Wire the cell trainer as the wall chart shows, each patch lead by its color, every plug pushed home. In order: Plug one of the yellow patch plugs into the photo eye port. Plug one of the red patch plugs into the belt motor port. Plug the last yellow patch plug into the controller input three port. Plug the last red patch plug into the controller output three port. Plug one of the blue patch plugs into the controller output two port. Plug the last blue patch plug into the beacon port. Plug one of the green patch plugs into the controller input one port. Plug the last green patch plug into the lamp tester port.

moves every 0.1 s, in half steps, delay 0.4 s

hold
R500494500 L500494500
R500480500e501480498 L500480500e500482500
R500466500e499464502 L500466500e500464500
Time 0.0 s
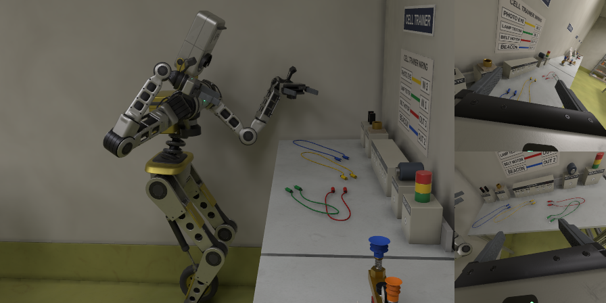C516 R484570669587550503502504400110e396600651 L578585770545508411412491454110e513638802

R500458500e499458502 L500458500e500458500
R500462500e499462502 L500464500e497462500
R500472500e498472503 L500474500e496470499
hold
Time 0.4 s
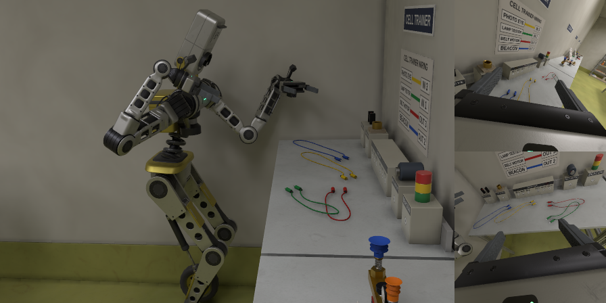C516 R484567669587550503502504400110e396598651 L578581770545508411412491454110e514636802

L500498500
hold
hold
hold
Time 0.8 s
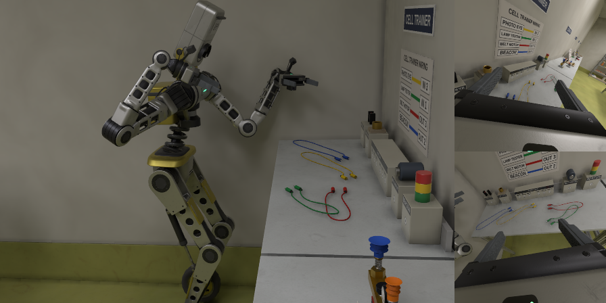C516 R484560669587550503502504400110e396590651 L578574770545508411412491454110e513628802

B500500499
B500500494
B500500485
B500500475
L500500497 B500500466
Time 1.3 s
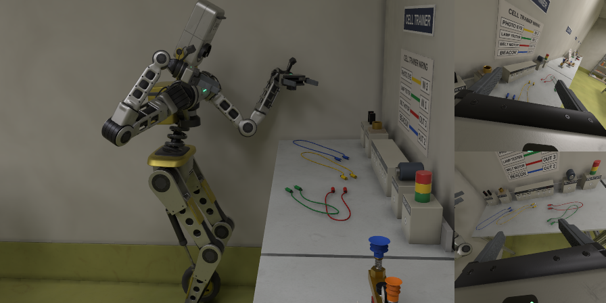C516 R484560669587550503502504400110e396590651 L578575770545508411412491454110e513628801

R498500499 B500500457
B500500449
B500500442
B500500435
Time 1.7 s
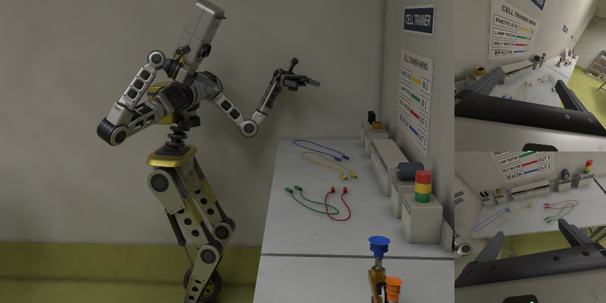C516 R479560667587550499496504400110e391590653 L578574762540508409409491459110e515628798

L498500499 B500500430
B500500426
B500500423
B500500420
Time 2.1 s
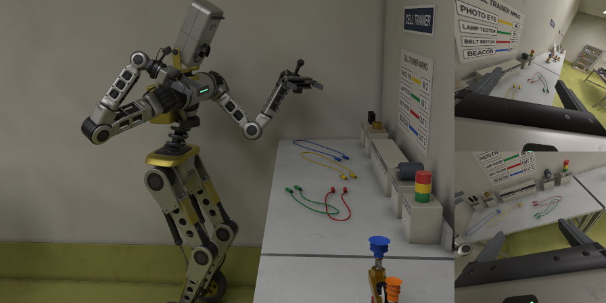C516 R463560662585550485480504402110e375590662 L576575740525508404404491474110e519628787

B500500419
L500498500 B500500419
B500500421
L500500500 B500500424
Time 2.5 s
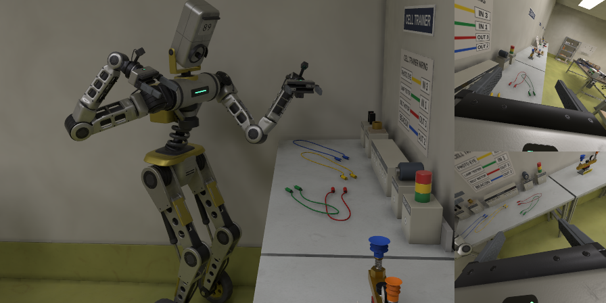C516 R439560659580550466458504409110e354590679 L567575709503508400400491497110e522628769

B500500427
B500500431
B500500437
L502500501 B500500445
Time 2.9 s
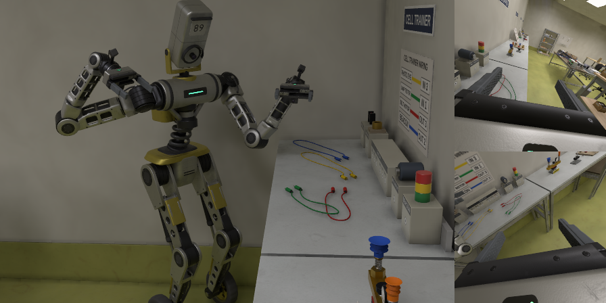C516 R413560663569550447438504422110e336590703 L549574681478508403403491521110e520628749

B500500452
B500500460
L502500501 B500500468
B500500478
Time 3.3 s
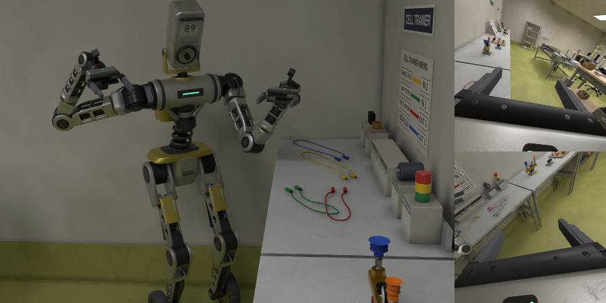C516 R393560671557550435423504436110e325590726 L530574660459508409409491540110e515628733

B500500487
R503500500 L502500501 B502500496
B508500500
B519500501
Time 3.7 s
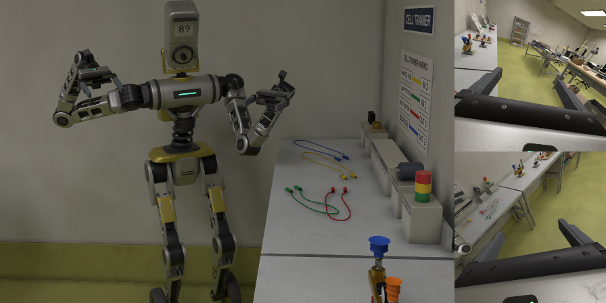C516 R383560677549550429416504445110e321590741 L518574651449508414414491550110e511628724

B531500500
B541500500
B549500500
B556500500
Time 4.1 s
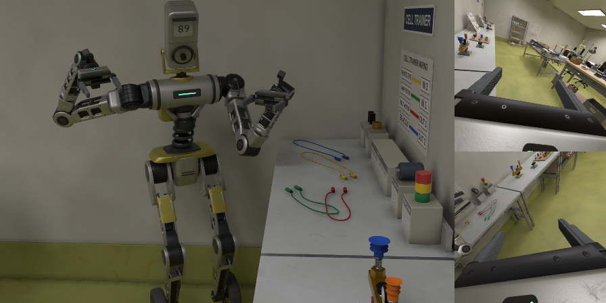C516 R383560676548550428416504446110e321590742 L517574648448508415415491551110e511628721

B562500500
B565500500
B566500500
B565500500
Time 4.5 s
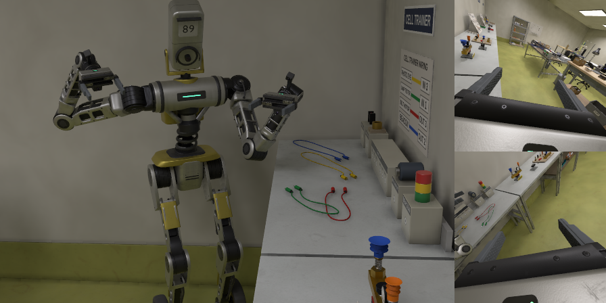C516 R389560658548550428416504446110e327590727 L524574631448508415415491551110e516628705

B562500500
B557500500
B551500500
B543500500
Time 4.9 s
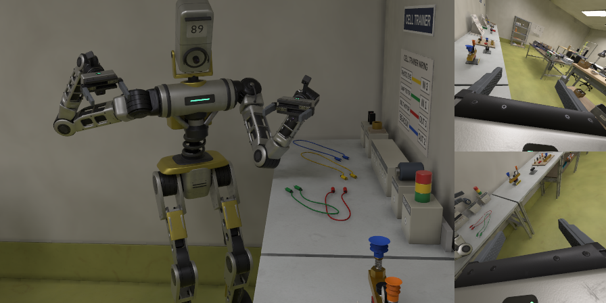C516 R399560631548550428416504446110e336590700 L534574604448508415415491551110e526628679

B533500500
B522500500
B511500500
B503500503
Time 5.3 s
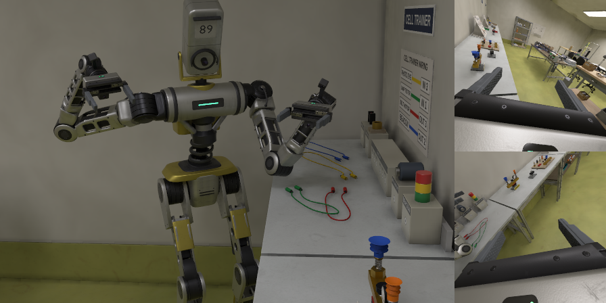C516 R407560608548550428416504446110e345590677 L542575581448508415415491551110e534628655

B500500509
B500500518
B500500528
R501500498 L503500500 B500500537
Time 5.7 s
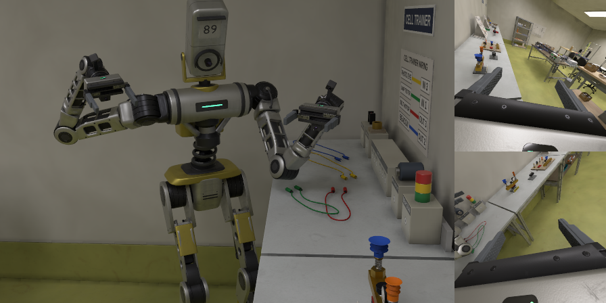C516 R410560600548550428416504446110e348590666 L545575573448508415415491551110e538628645

L503500502 B500500545
R501500498 B501500552
B501500559
B500500565
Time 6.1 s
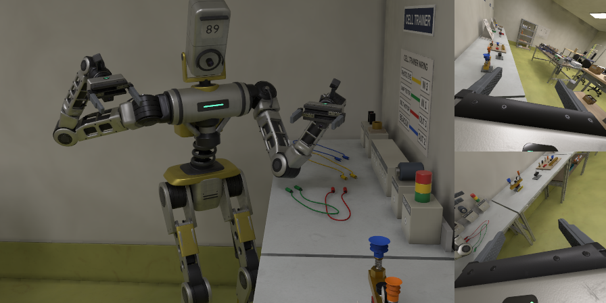C516 R416560597553550431419504441110e349590661 L552574579454508412411491545110e540628649

B500500570
B500500574
L502500501 B500500577
R502500501 B500500580
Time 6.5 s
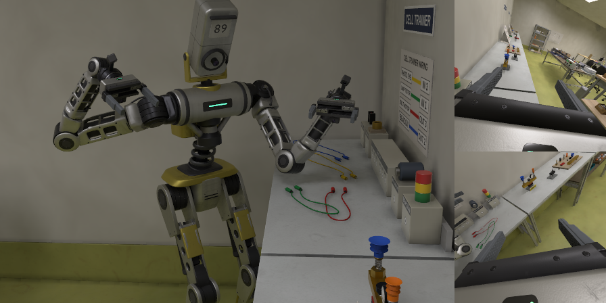C516 R432560589563550441430504428110e355590642 L569575594469508405405491530110e545628660

B500500581
B500500581
B500500580
B500500579
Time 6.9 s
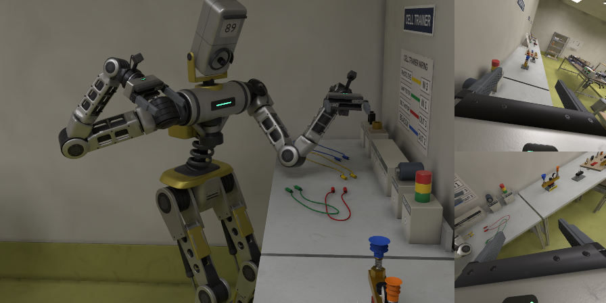C516 R455560583575550457448504414110e368590618 L588575619491508401401491508110e550628678

B500500576
B500500571
B500500566
L500500497 B500500560
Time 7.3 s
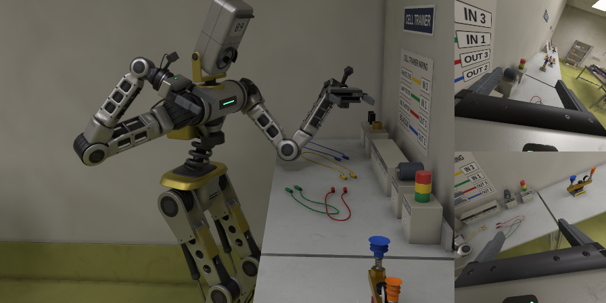C516 R481560583583550477471504404110e388590596 L601574651516508402402491484110e549628698

B500500553
R498500499 B500500546
B500500538
B500500529
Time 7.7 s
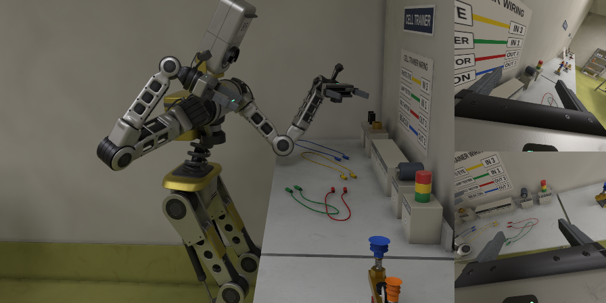C516 R503560588586550495492504400110e410590581 L606574679536508407407491463110e545628716

B500500520
L500500497 B500500511
R498500499
hold
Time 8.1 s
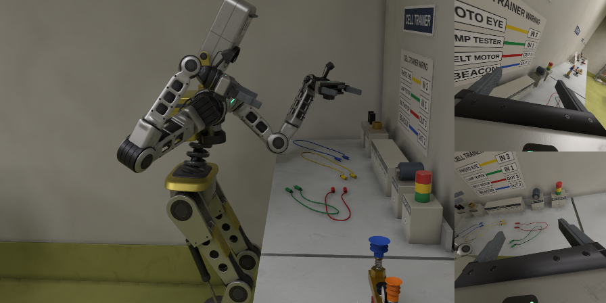C516 R515560594586550506505504400110e426590573 L606574697548508413413491451110e540628726

hold
hold
R510510483499500502460 L496512512506496502460
R523522465500498503460 L491526526511492506460
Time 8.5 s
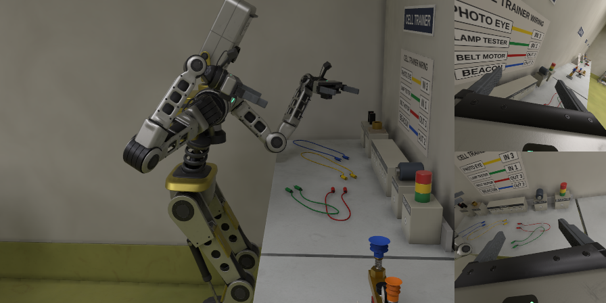C516 R518560595586550508508504400110e430590572 L605574701550508414414491449110e539628729

R537534453499496504460 L485538536516486509460
R554542448498498506460 L483548547522482511460
R566550454498498506460 L481552553525482513461e477522558
R574552470498496506486 L480554555524482515500e472522581
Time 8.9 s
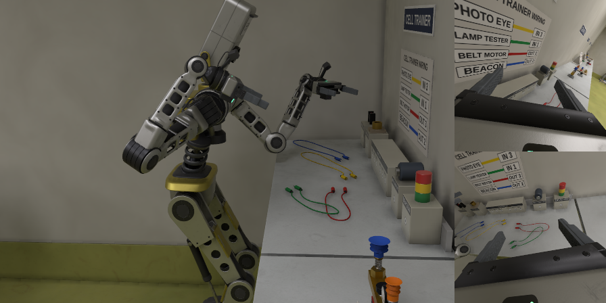C516 R519562592586551509508504400096e430590572 L605576703552511415416492447090e538628730

R576556492497496508500 L480554555521482515500e468520583
R577560510497496508500 L480554555521480515500e466514579
R576562522498496506500 L478554556521480518500e463506584
R573562529497496508500 L477554555521480518500e460500587
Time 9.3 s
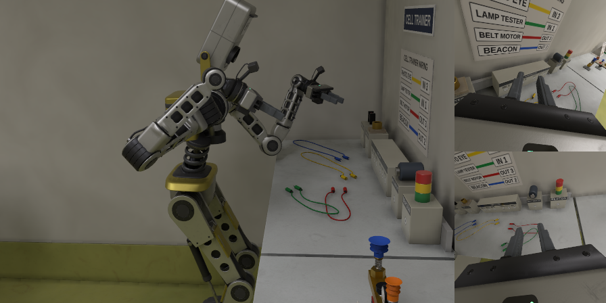C516 R532571582583554511510504401028e430588572 L601587713561529426424494435027e534633738

R567564537497496508500 L477554555520480520500e460496577
R561568542497496508500 L477552555517480520500e462492571
R553572546497496508500 L475550554517482520500e462488564
R545574551496496509500 L479546549516484519500e464484563
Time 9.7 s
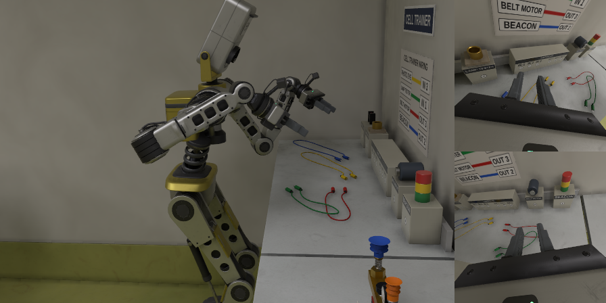C516 R548584584580559513514502401028e438582565 L596598725566547442435496424027e527636757

R536574552497494510500 L484534538512486514500e474486545
R530570547498494509500 L489524524508490509500
R526554529498496506500 L493512512504496505500
R522534514498498503500
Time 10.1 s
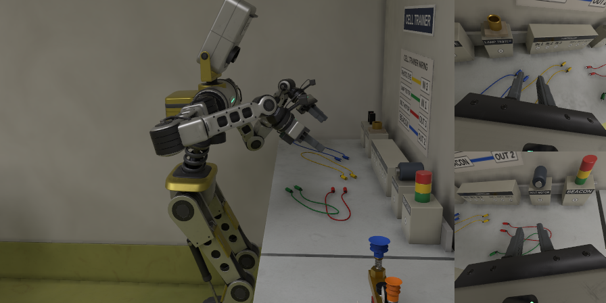C516 R561599593575564513517501401028e451576559 L591610737565564459447499415027e518634773

R512516504
R504504501
hold
hold
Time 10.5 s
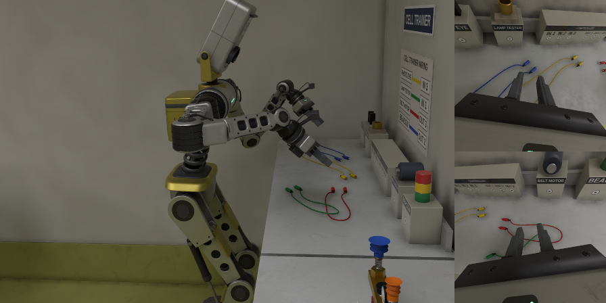C516 R567613601571569515520500402028e465574557 L589614741563569466452500412027e514633779

L505510476502508501500
L511520451502516504500
L518528429504524505500
L521532411504530505500e538500469
L521536404504534505500e541502461
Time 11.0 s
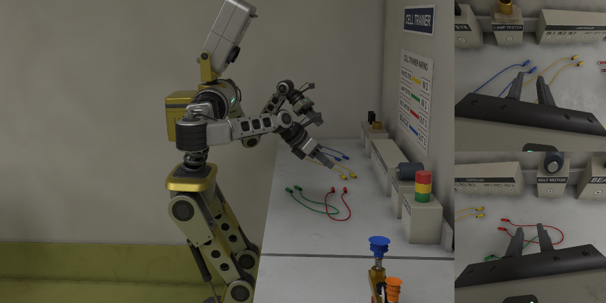C516 R568614602571569515520500402028e467574557 L589614741563569466452500412027e514633779

L523536402504534505500e542498457
L523536402506534505500e543494455
L521538404506534505500e544492451
L521538404506536505500e544492448
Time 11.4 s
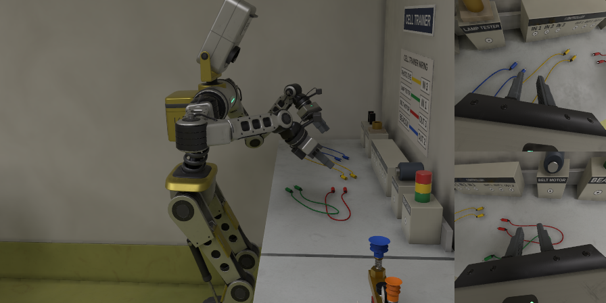C516 R568614602571569514520500402028e467574557 L592620727554573458438500421027e520632775

L521536404505536504500
R500500500 L522536407505534504500
L520534415506530502500
L516526435504522501500
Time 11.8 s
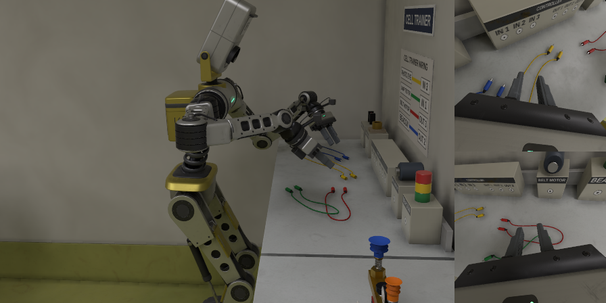C516 R568614602571569514520500402028e467574557 L597628706539577449420500440027e529631765

L511516456502516501500
L504508478502508501500
hold
hold
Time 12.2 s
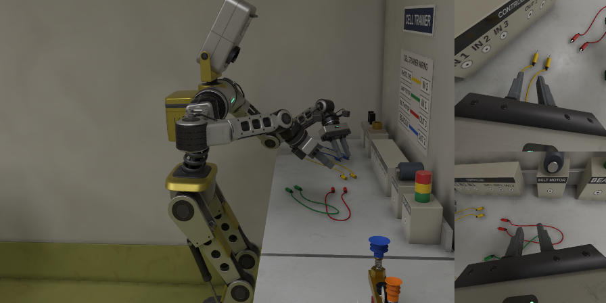C516 R568614602571569514520500402028e467574557 L602636686523580445408500462027e539628753

hold
L507512488498502499500
L510524473498504499500
L511534466500504500500e500502470
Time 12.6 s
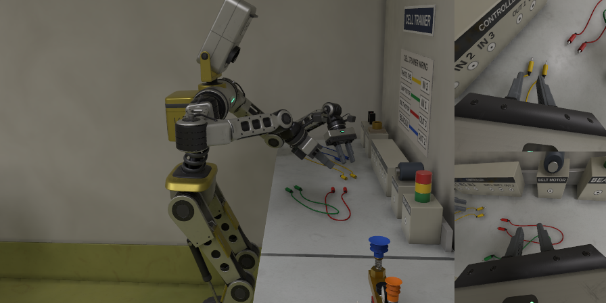C516 R568614602571569514520500402028e467574557 L603638680518581445405500468027e541626749

L512538467500504500500e500504470
L508536476
L505528486
L502516494
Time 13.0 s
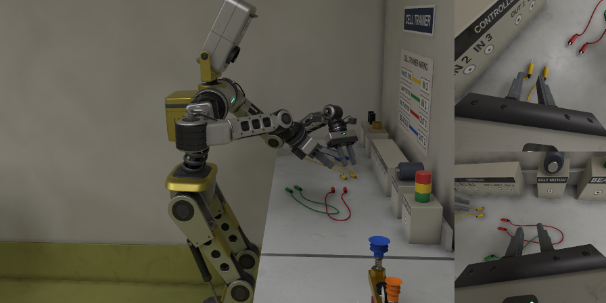C516 R568614602571569514520500402028e467574557 L604641677518581444405500470027e542626747

hold
hold
hold
L500500500500500500473
